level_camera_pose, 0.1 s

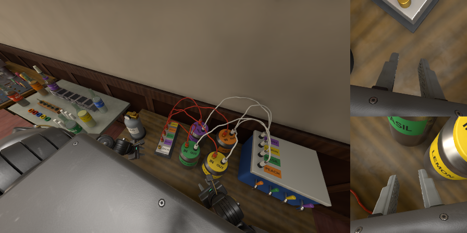R 148 681 114, -14 84 53, 84 -18 51, 31. L -221 765 322, 31 91 26, 18 21 -96, 31. Base. Camera 1610, 0 77 64, 100 0 0
R537670278486584553584482551031 L445691330531591526518521404031 B500500500

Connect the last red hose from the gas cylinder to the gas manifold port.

R543676267492591541579480559031 L439693318518595525511523403031
